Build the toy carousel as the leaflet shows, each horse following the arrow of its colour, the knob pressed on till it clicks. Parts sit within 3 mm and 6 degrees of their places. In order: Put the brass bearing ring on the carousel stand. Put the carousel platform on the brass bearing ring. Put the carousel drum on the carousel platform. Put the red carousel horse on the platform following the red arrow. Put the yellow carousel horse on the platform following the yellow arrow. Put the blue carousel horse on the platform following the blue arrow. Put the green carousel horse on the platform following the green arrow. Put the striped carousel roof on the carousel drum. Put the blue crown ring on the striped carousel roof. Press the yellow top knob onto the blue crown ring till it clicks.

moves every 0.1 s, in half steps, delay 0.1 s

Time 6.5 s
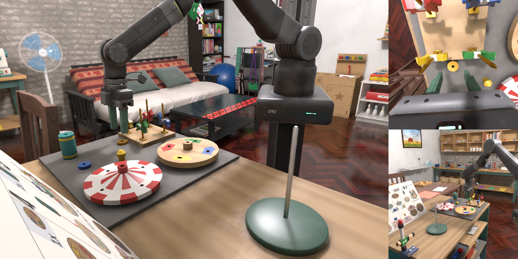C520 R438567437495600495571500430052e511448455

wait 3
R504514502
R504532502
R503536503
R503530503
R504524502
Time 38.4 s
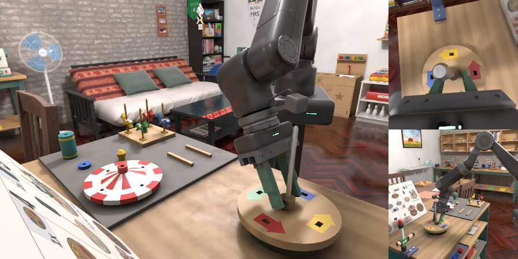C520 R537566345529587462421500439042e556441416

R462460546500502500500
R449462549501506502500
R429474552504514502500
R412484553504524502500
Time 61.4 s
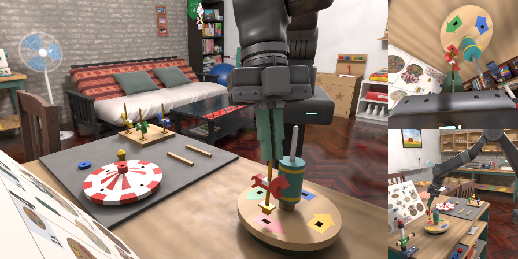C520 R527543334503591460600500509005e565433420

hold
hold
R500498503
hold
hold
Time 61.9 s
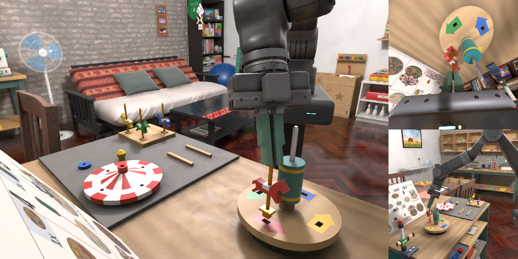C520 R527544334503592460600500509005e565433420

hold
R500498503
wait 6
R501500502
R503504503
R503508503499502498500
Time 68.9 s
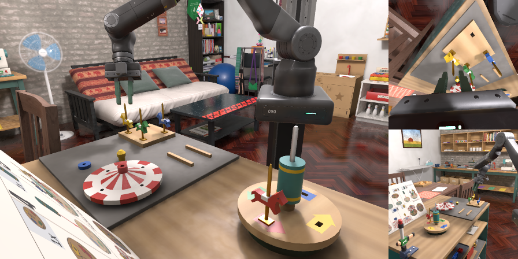C520 R440550453503591458600500508027e512437477

R502516496
hold
hold
R503498500501500502473
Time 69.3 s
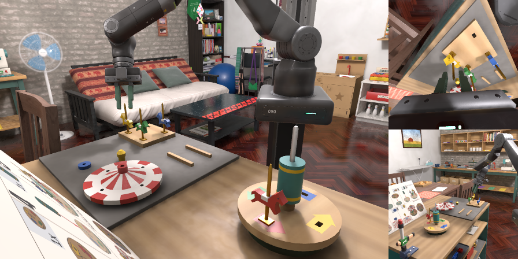C520 R440553452503591458600500508027e511439477

hold
R503498500
hold
hold
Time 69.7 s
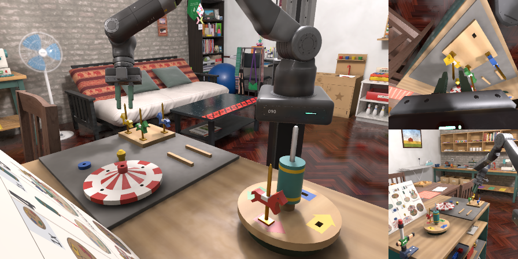C520 R440553452503591458600501508016e511439476

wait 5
R503498500
hold
hold
R503490500
R503478500
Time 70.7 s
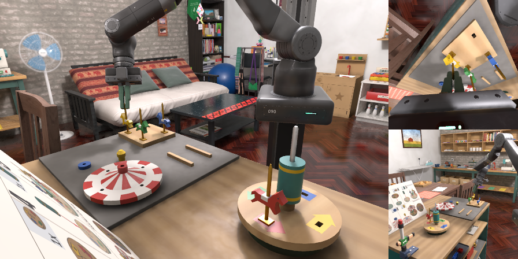C520 R441553452503591458600501508005e511439476

R503466500
R502458499
R502454499
R503454500
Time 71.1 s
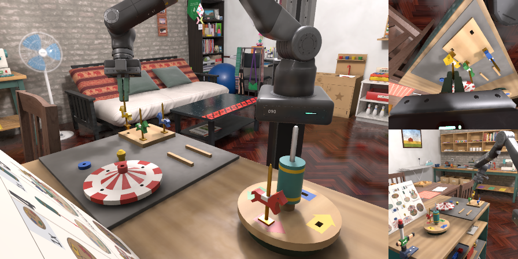C520 R441545452503591458600501508005e514436477

R501454502
R501454502
R501454502
R503452500
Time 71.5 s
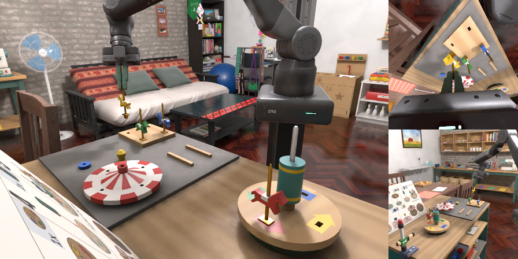C520 R441536452503591458600501508005e517431478

R503454500
R503454497
R509454492499502498500
R517454483499504498500
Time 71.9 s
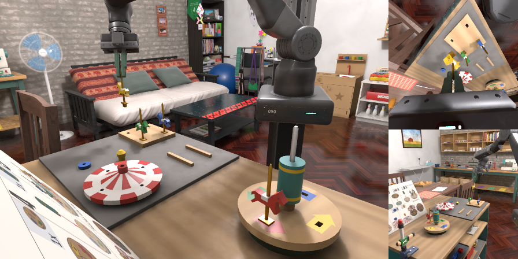C520 R441526452503591458600501508005e521428478

R534462462500514500500
R550472441500524500500
R568478422500532500500
R579482410500536500500
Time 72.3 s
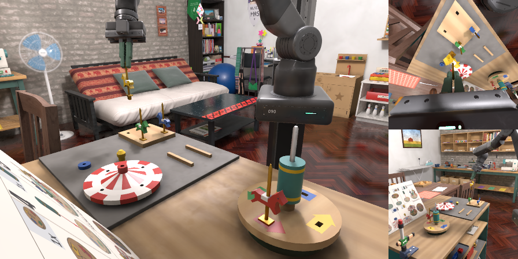C520 R451518439496591458600500491005e535418474

R584482404500538500500
R586480403500538500500
R586480403500538500500
R586480403500540500500
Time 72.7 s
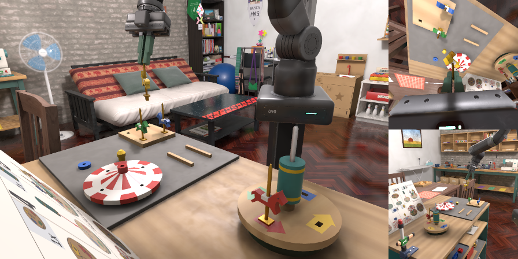C520 R467515421485591461594501466005e548412469

R587480404500540500500
R589480403499540498500
R587480404497540500500
R587482404498540501500
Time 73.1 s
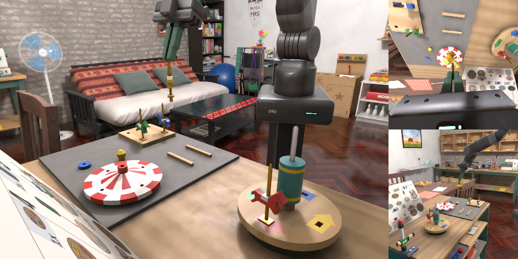C520 R486511399475591467580501440005e564408464

R587482404499540498500
R589482403499540498500
R587482404497540500500
R587480404497538500500
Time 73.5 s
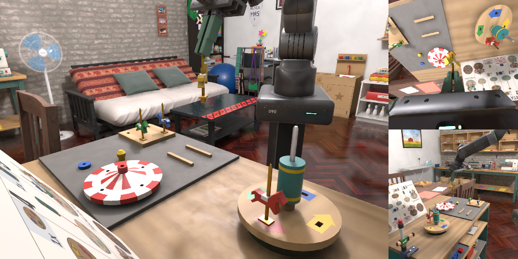C520 R505507378466591477558501419005e573408456

R586480405499538498500
R587482407500540500500
R588482406500540500500
R588482406499540498500
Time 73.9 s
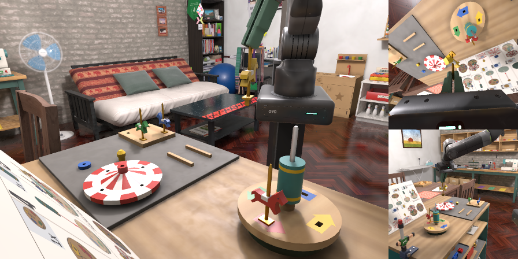C520 R526503354460591489528501404005e582414439

R587482410499538498500
R580490415498536501500
R566520432498530501500
R546552452500520500500
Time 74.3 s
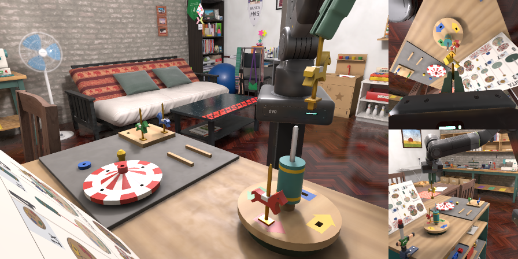C520 R542501337458591499504501400005e587423426

R522574477499510498500
R506584495
R500588503
R498588501
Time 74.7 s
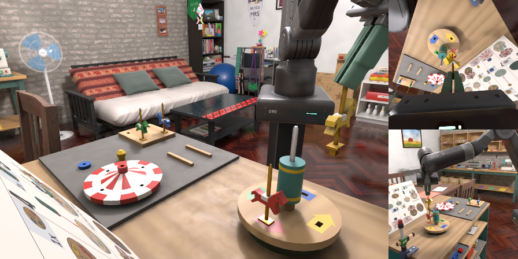C520 R547518332458591502497501400005e590432416

R498584501
R498578504
R500566503
R500554503
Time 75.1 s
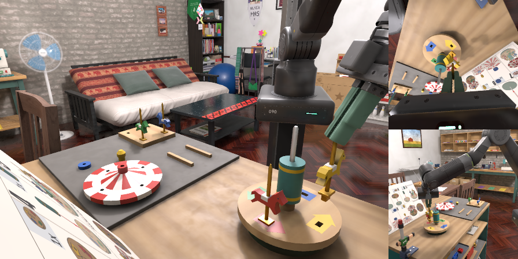C520 R547536332458591502497501400005e589438411

R500538503
R500522503
hold
hold
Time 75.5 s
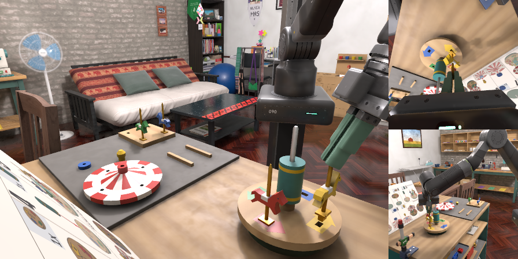C520 R547544332458591502497500400005e589442407

R501498502
hold
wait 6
R497498503
hold
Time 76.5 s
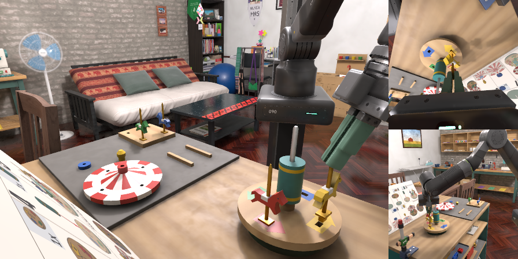C520 R547544332458591501497500400005e589442407

hold
R500498503
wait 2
R500502503
R499506506500500503500
R499508506
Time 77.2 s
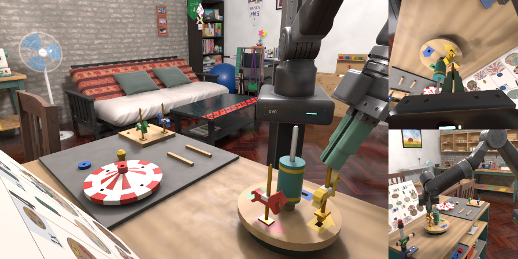C520 R547544333458591501497500400005e589442407

R501508504
R500508503
R500508503
R500508503
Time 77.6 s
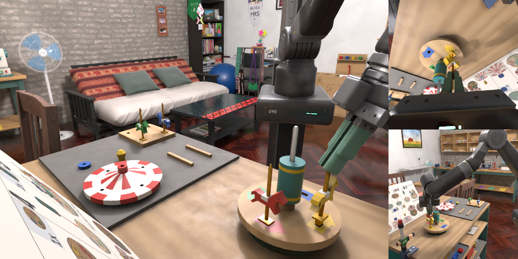C520 R547546333457590501497500400005e589442407

R500508503
R498508501
R498506501
R500504503
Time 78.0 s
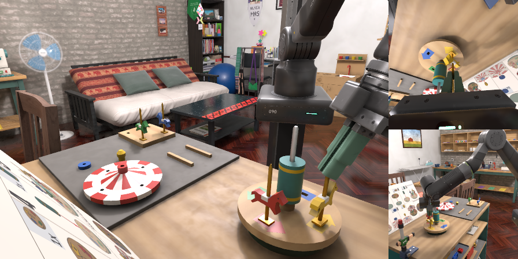C520 R546549333457590501497500400005e589444406

hold
hold
hold
R500498503500500500519
hold
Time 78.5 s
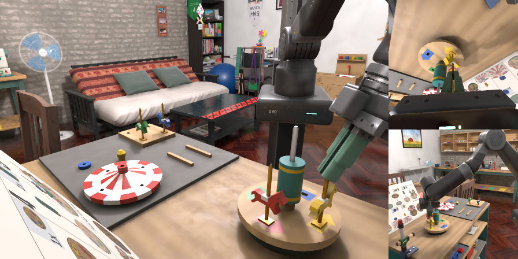C520 R547549333457590501497500400005e589444406

hold
hold
R500498500
hold
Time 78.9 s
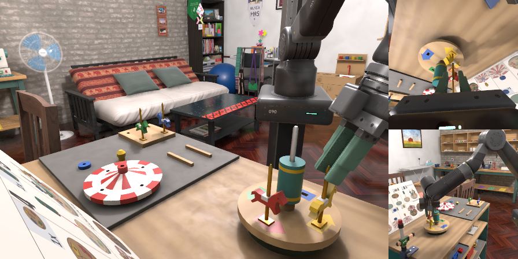C520 R547549333457590501497500400024e589444406

hold
hold
R500486503
R500470503
R500452503
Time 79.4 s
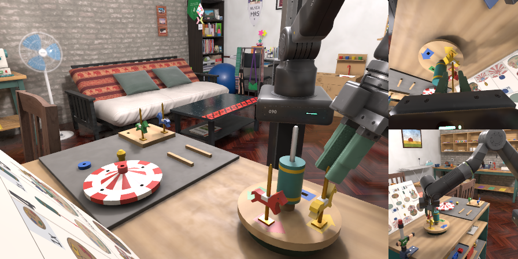C520 R547547333457590501497500400024e589443406

R499438506500500500503
R492430522500498500500
R483432542500494500500
R471452575500488497500
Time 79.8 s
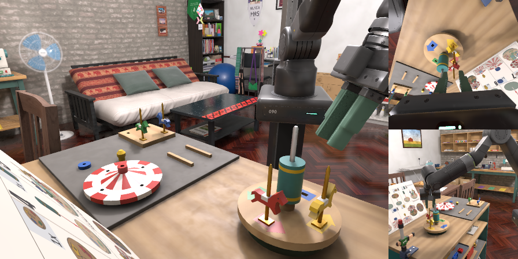C520 R545532337457590500500500400027e588433415

R461472601500484497500
R453480617500482497500
R451480621502480496500
R450480623503478497500
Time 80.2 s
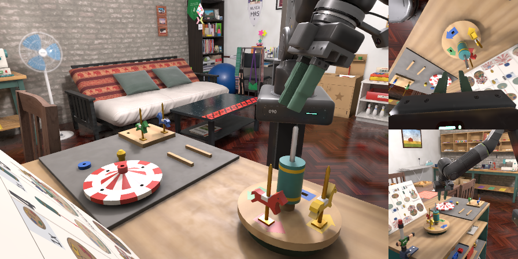C520 R537528358460591495511500401027e585422428

R448482624503478497500
R447484625502478496500
R444486622500478497500
R442488619502478499500
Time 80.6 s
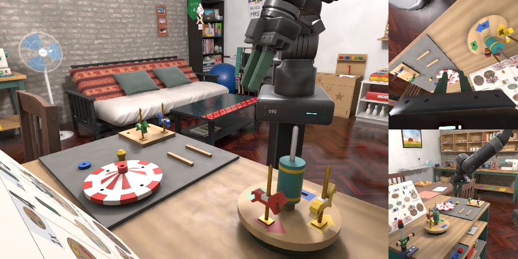C520 R525524384463592490528501404027e580410448

R439488619502476499500
R435490617500476500500
R432494616500476500500
R427496613501476502500
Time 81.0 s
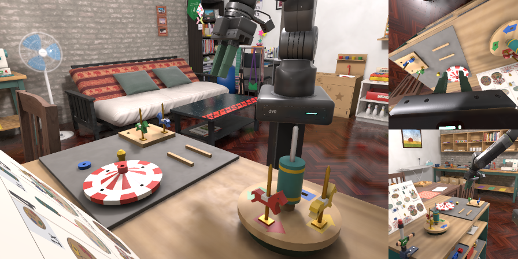C520 R511522410467593483545500411027e577404465

R422498607501476502500
R416500603501476502500
R414502600501476502500
R413504596501476502500
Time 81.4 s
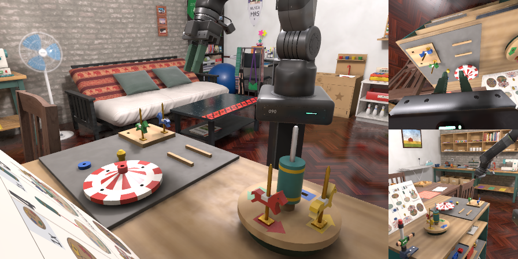C520 R493522433470592476561500421027e572403475

R418508589500478500500
R431522574498480501500
R446536554500484503500
R465550530501492502500
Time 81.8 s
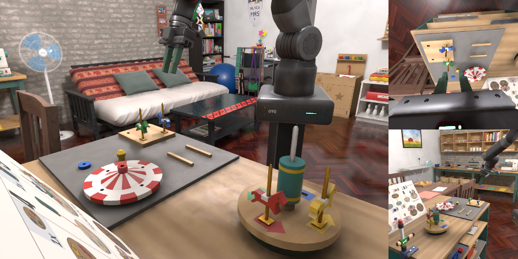C520 R477526451474592471573499432027e560406478

R482558509
R493558498
R497552497
R499540498
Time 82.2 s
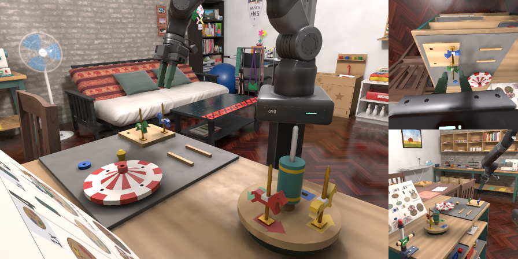C520 R473538453474592471575500434027e547411476

R502526499
R502512499
hold
hold
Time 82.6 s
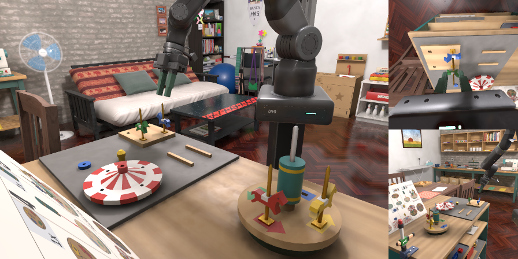C520 R472543453474592471575500433027e543414474

R503498500
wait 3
R504500499
hold
hold
R502498499
hold
R502506499
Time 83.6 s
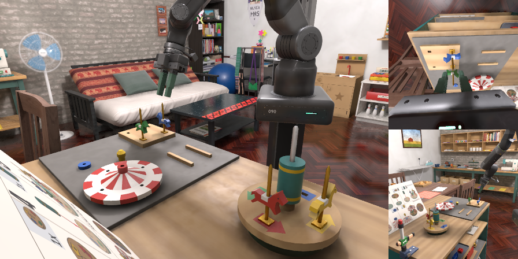C520 R473543453474592471575500433027e543414474

R499522496
R498532494500498500500
R498532494
R499526496
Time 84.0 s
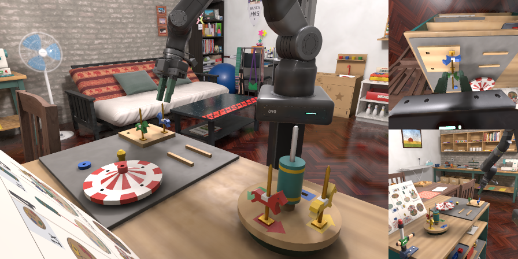C520 R472549452474592471575500434027e539416473

R499522496
R499516498
hold
hold
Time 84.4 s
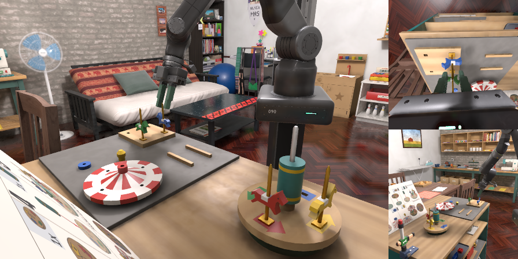C520 R471553451474592471575500434027e535419471

hold
R502498499500500500473
hold
hold
hold
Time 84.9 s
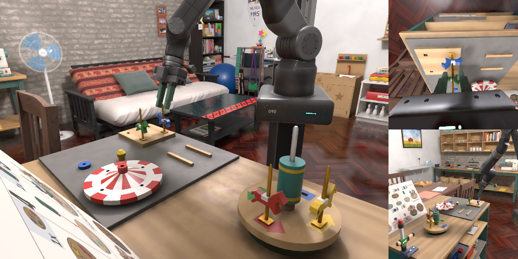C520 R471553451474592471575500434027e535419471

hold
hold
hold
hold
hold
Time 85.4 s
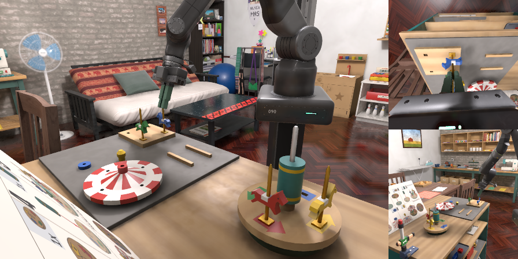C520 R471553451474592471575500434005e535419471

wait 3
R503490500
R503480500
R503468500
R505462496
R515462483
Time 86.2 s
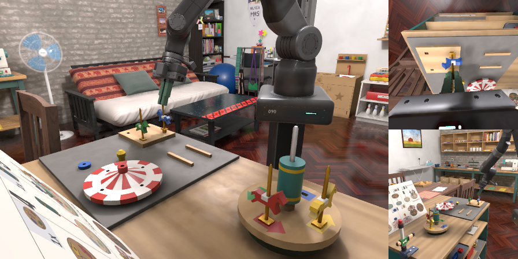C520 R471549451474592471575500434005e538417472

R528468467
R544476446501502502500
R560486428500504500500
R572490411500504500500
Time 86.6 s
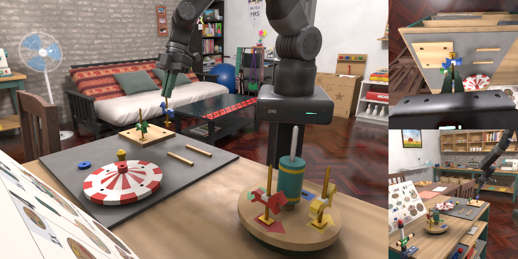C520 R477543444474592471575500434005e546413470

R576490403
R581488399500502500500
R582488398497504500500
R582488398497504500500
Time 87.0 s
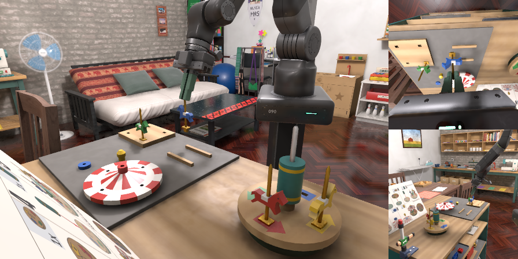C520 R493541423473592473573501432005e557410461

R581490399499504498500
R581490399499504498500
R582490398
R582490398497504500500
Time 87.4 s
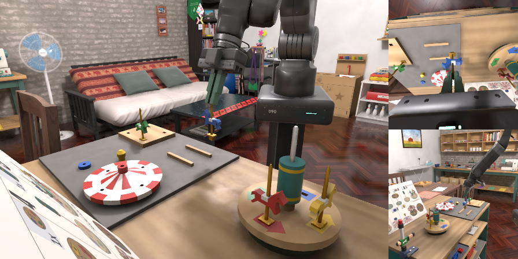C520 R510538401472592473571501430005e568410453

R581490399
R579490403500504500500
R576492406
R571498410499502498500
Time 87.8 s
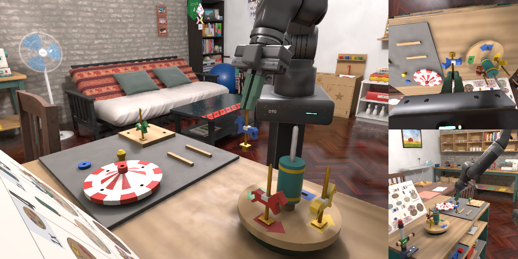C520 R528536379471592474569501428005e577412445

R564506420499502498500
R556514432
R549518440
R540520450
